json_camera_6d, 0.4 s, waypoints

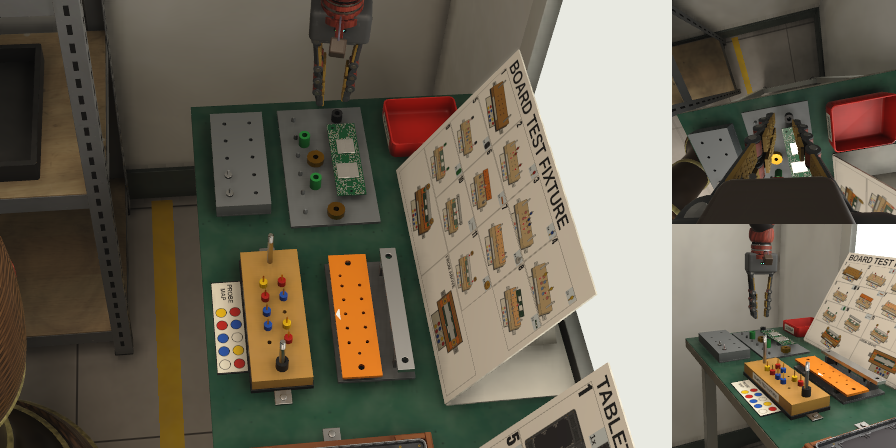R -4 -218 1799, -7 60 79, 100 7 4, 28. Camera 1386, 7 -60 -80
{"arm": {"position": [-0.004, -0.218, 1.799], "rotation": [0.028, -0.795, 0.606, 0.997, 0.066, 0.041], "gripper": 0.028}}

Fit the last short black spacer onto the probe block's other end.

{"arm": {"position": [0.006, -0.213, 1.799], "rotation": [0.127, -0.787, 0.604, 0.989, 0.146, -0.018], "gripper": 0.028}}
